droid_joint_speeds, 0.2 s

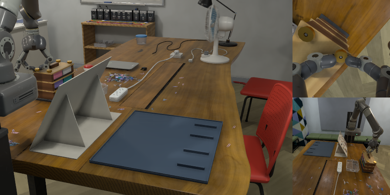R joints -4 38 26 99 -36 56 -98, 577 226 155, 0 0 -100, -54 84 0, 15, tips 0 -21 157, 30 99 174, 0 17 159, -30 101 174. Torso joints 751. Base. Camera -766 -787 609, 89 30 -35, 32 -95 0

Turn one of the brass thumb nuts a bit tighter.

[-0.27, -0.06, -0.36, 0.00, 0.31, -0.08, 1.55, 0.99, 0.000, 0.000, 0.000, 0.000, -0.010, 0.007, 0.000, 0.000, 0.000, 0.000, -0.010, 0.003, 0.000, 0.000, 0.000, 0.00]
